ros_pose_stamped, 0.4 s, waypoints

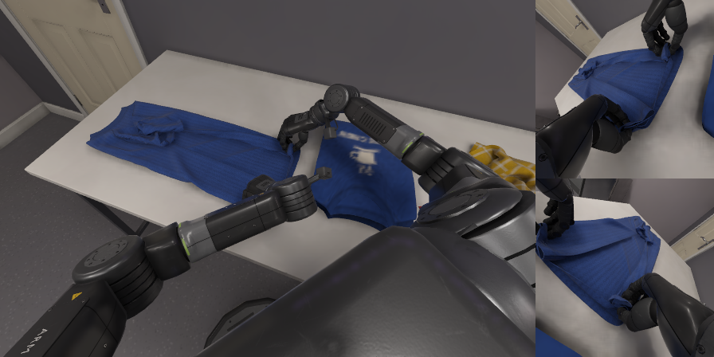R 463 -380 843, 2 2 -100, 67 74 2, 3, tips 16 41 122, 20 60 125, 4 59 125, -12 55 122, -28 57 109. L 336 -211 843, 2 0 -100, -100 -8 -2, 2, tips 16 -42 122, 21 -58 124, 4 -60 125, -13 -56 122, -28 -58 110. Base. Head -31 54. Camera 58 -42 1425, 49 -30 -82, -52 -85 0
right_pose: {position: {x: 0.4630, y: -0.3803, z: 0.8427}, orientation: {x: 0.362, y: 0.932, z: 0.010, w: 0.005}}
right_gripper: {position: 0.0035}
right_thumb: {thumb_x: 0.0165, thumb_y: 0.0411, thumb_z: 0.1220}
right_index: {index_x: 0.0204, index_y: 0.0597, index_z: 0.1250}
right_middle: {middle_x: 0.0038, middle_y: 0.0594, middle_z: 0.1248}
right_ring: {ring_x: -0.0125, ring_y: 0.0550, ring_z: 0.1218}
right_little: {little_x: -0.0276, little_y: 0.0568, little_z: 0.1093}
left_pose: {position: {x: 0.3365, y: -0.2107, z: 0.8430}, orientation: {x: -0.736, y: 0.677, z: -0.008, w: 0.006}}
left_gripper: {position: 0.0020}
left_thumb: {thumb_x: 0.0158, thumb_y: -0.0420, thumb_z: 0.1216}
left_index: {index_x: 0.0205, index_y: -0.0584, index_z: 0.1242}
left_middle: {middle_x: 0.0038, middle_y: -0.0596, middle_z: 0.1248}
left_ring: {ring_x: -0.0125, ring_y: -0.0560, ring_z: 0.1219}
left_little: {little_x: -0.0280, little_y: -0.0576, little_z: 0.1095}
base: {forward: 0.0000, left: 0.0000, turn_left: 0.000}
head: {pan: -0.549, tilt: 0.950}

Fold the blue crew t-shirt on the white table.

right_pose: {position: {x: 0.4663, y: -0.3778, z: 0.8643}, orientation: {x: 0.362, y: 0.932, z: 0.009, w: 0.004}}
right_gripper: {position: 0.0000}
right_thumb: {thumb_x: 0.0168, thumb_y: 0.0510, thumb_z: 0.1181}
right_index: {index_x: 0.0201, index_y: 0.0510, index_z: 0.1221}
right_middle: {middle_x: 0.0038, middle_y: 0.0561, middle_z: 0.1238}
right_ring: {ring_x: -0.0125, ring_y: 0.0548, ring_z: 0.1217}
right_little: {little_x: -0.0275, little_y: 0.0568, little_z: 0.1093}
left_pose: {position: {x: 0.3398, y: -0.2073, z: 0.8652}, orientation: {x: -0.736, y: 0.677, z: -0.007, w: 0.006}}
left_gripper: {position: 0.0000}
left_thumb: {thumb_x: 0.0168, thumb_y: -0.0508, thumb_z: 0.1187}
left_index: {index_x: 0.0205, index_y: -0.0514, index_z: 0.1222}
left_middle: {middle_x: 0.0038, middle_y: -0.0555, middle_z: 0.1237}
left_ring: {ring_x: -0.0125, ring_y: -0.0559, ring_z: 0.1219}
left_little: {little_x: -0.0279, little_y: -0.0583, little_z: 0.1095}
base: {forward: 0.0001, left: 0.0000, turn_left: 0.000}
head: {pan: -0.547, tilt: 0.950}
